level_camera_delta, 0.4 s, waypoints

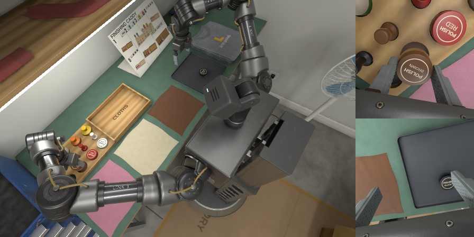R -5 767 780, 0 100 0, 54 0 84, 110. L -523 883 213, 0 100 1, 100 0 -5, 53. Base. Camera 958, -4 89 45, 100 4 0

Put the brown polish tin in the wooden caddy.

R500500500500500500500 L501505501499500500494 B500500500
